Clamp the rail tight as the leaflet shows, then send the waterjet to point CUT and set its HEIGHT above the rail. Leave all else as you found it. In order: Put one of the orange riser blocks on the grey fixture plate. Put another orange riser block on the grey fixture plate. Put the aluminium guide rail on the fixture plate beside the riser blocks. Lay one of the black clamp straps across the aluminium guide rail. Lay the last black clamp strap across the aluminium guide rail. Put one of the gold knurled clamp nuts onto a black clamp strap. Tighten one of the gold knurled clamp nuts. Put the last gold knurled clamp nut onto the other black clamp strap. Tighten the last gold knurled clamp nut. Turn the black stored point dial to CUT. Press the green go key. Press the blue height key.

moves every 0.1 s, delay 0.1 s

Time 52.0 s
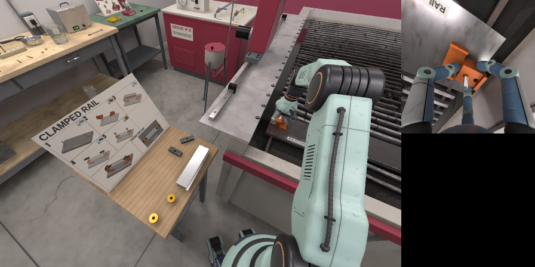C552 R602655392500600499413501550039t500474646i525513646m475513646e573554320 E488552

R500500500i506505501m494505501
Rt500494501i504503501m497503501
hold
Ri500501500
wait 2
R500492500t500488500i510506500m490506500
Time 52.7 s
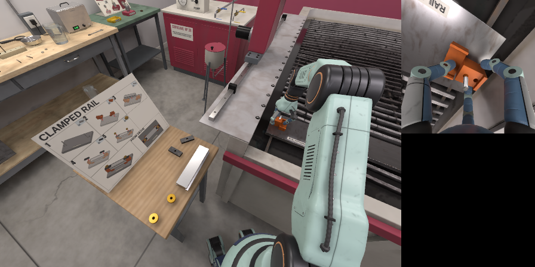C552 R602655392500600499413501550054t500465647i530517647m470518646e573554320 E488552

R500483500t500479500i518511500m482510500
R499469499i517510500
R496458497
R485458491
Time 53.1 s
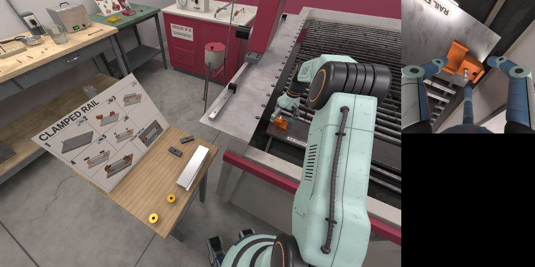C552 R602648392500600500413501550087t500448647i544526647m456525647e572550318 E488552

R473466484m498501500
R463477479500499500500
R457486476
R455494474499499501500
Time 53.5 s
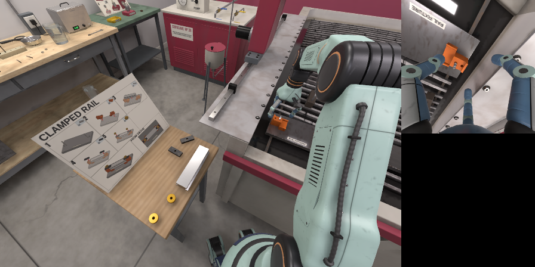C552 R594634387501600500413501550095t500444647i548528647m452528647e565537309 E488552

R455498474
R455499474
R455500473
R455500473500499501500
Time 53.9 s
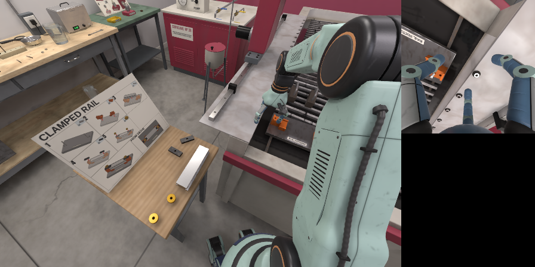C552 R574631376501600500413500549096t500444647i548528647m452528647e556527300 E488552

R455500474
R455500475499499500500
R455500474499499500500
R456499474
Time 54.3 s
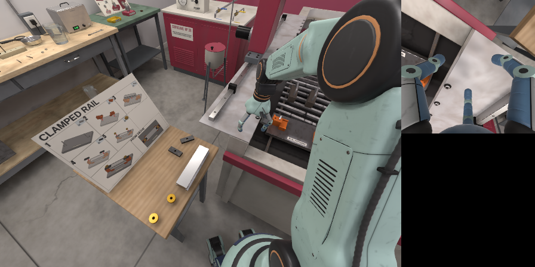C552 R552631363501600500412501548096t500444647i548528647m452528647e548520290 E488552

R455499474
R455500474499499501500
R455501475
R455500474500499501500
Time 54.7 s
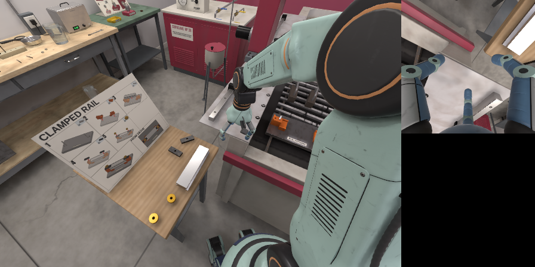C552 R532631352501600500412501547096t500444647i548528647m452528647e542516283 E488552

R455500474
R455500474
R455500475499499501500
R456501475
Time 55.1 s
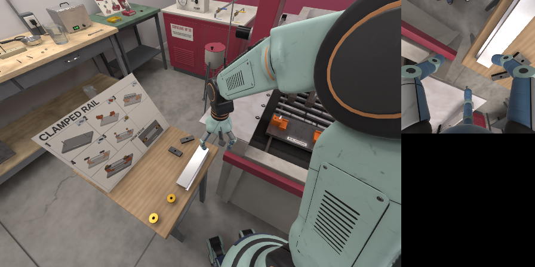C552 R515631342501600501411500546096t500444647i548528647m452528647e538514277 E488552

R458504476
R461510478
R468515482
R481518490500499501500
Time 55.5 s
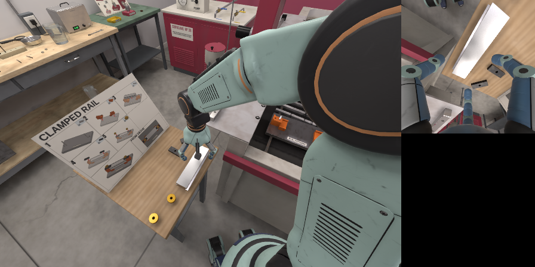C552 R494633330501600500411501546096t500444647i548528647m452528647e533514275 E488552

R494517497
R500511500
hold
hold
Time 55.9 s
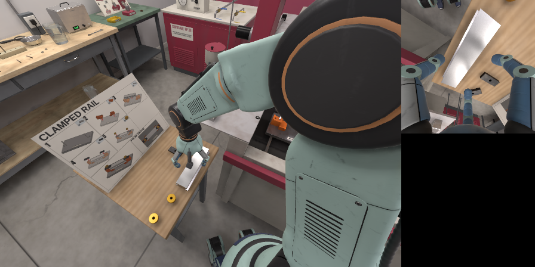C552 R489640327500600500411500545096t500444647i548528647m452528647e529516278 E488552

hold
hold
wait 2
R500508499500501500500t500505500i496497500m504498500
R500517499
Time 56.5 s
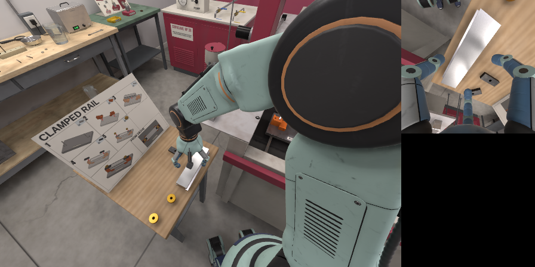C552 R489640327500600500411500545096t500444647i548528647m452528647e529516278 E488552

R500525499500501500500m504498500
R500528499t500503500i496498500m504498500
R500524499500501500500t500503500i495498500m505497500
R500516500t500502500i498499500m502499500
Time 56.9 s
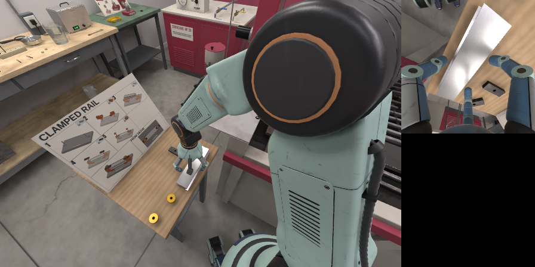C552 R489650327500600500411500546086t500449647i544525647m456526647e525520283 E488552

R500508500t500504500i495497500m504497500
Rt500500499i501500500m499500500
Rt500499500
hold
Rt500505500i496498500m505498500
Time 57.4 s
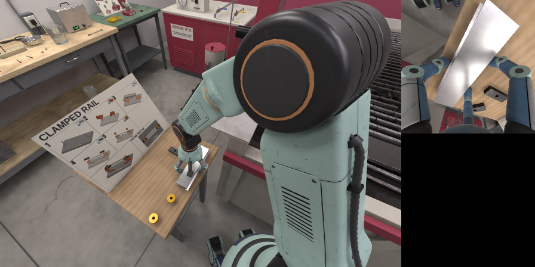C552 R489654327500600500412500547081t500451646i542524647m458524647e523522286 E488552

Rt500505500m504498500
Rt500505500m504498500
Rt500505500i496498500m504497500
Rt500505500i496498500m504497500
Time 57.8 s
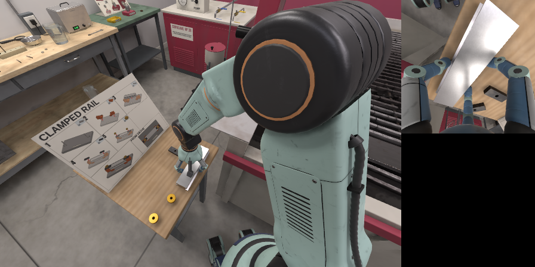C552 R489654327500600500412500547072t500456647i538522647m462522647e523522286 E488552

Rt500505500i496497500m504497500
Rt500505500i496497500m504497500
Rt500500499i500499500m505497500
Rt500499500
Rm504496500
Rm505496499
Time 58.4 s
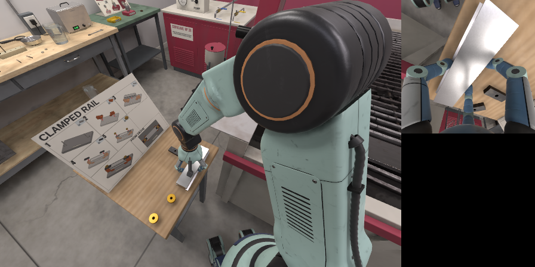C552 R489654327500600500412500547065t500459647i535521647m467521647e523522286 E488552

hold
Rm505495499
hold
Rm504495500
Rt500502499i498499499m501497499
Rt500508498i490494498m509492497
Rt500515496i482490494m516488493
Rt500518496i479487493m521485491
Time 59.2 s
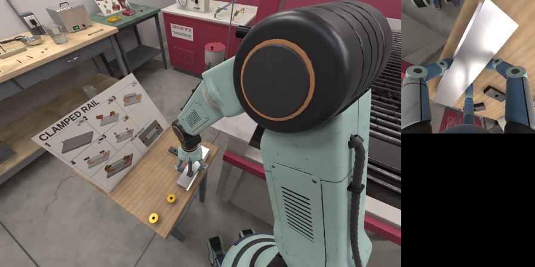C552 R489654327500600500412500547062t500459646i534520646m470520647e523522286 E488552

hold
Rt500519495i487489494m515487493
Rt500519495i489489495m513487494
hold
hold
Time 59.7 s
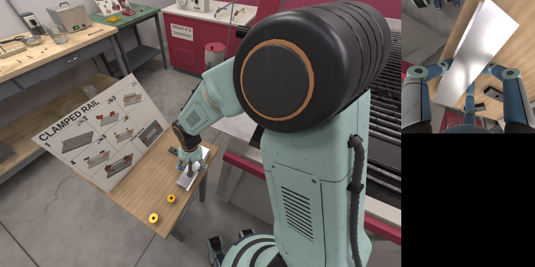C552 R489654327500600500412500547046t500461646i521517644m481517644e523522286 E488552

hold
R500498500
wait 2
R500490500
R501479500500501500500
R504464501500503500500
R511452504499505500500
